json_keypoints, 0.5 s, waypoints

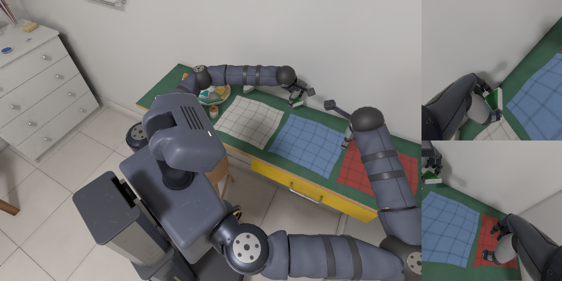R 576 -221 997, 0 0 -100, 100 0 0, 25, tips 15 19 125, 15 75 126, 7 44 74, -10 40 66, -21 39 60. L 689 54 922, 7 0 -100, -100 -2 -7, 28, tips 15 -16 124, 15 -74 125, 6 -45 63, -10 -43 56, -22 -42 51. Base. Camera -58 -277 1643, 37 47 -80, 74 -67 -5
{"right": {"points": [576.3, -220.0, 1117.1, 553.2, -220.6, 997.2, 598.6, -220.4, 997.0], "thumb": [14.8, 18.9, 124.6], "index": [15.1, 74.8, 125.8], "middle": [6.6, 43.6, 73.7], "ring": [-9.8, 40.3, 65.9], "little": [-21.4, 39.3, 59.6]}, "left": {"points": [681.0, 53.9, 1041.7, 665.1, 53.7, 920.3, 713.1, 54.9, 923.6], "thumb": [15.2, -16.5, 124.5], "index": [15.0, -74.4, 125.3], "middle": [6.2, -44.8, 63.2], "ring": [-10.5, -42.6, 55.9], "little": [-22.1, -42.0, 51.0]}, "base": [0.0, 0.0, 0.000]}

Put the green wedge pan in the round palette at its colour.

{"right": {"points": [576.2, -220.3, 1117.1, 553.0, -221.0, 997.2, 598.6, -220.8, 997.0], "thumb": [14.7, 19.0, 124.6], "index": [15.1, 74.7, 125.8], "middle": [6.6, 43.6, 73.1], "ring": [-9.9, 40.4, 65.6], "little": [-21.2, 39.3, 59.7]}, "left": {"points": [613.5, 154.4, 1044.9, 606.2, 159.2, 924.1, 634.1, 142.2, 926.2], "thumb": [16.0, -29.7, 122.5], "index": [16.9, -61.7, 123.0], "ring": [-10.7, -42.8, 55.8], "little": [-21.7, -42.0, 50.8]}}
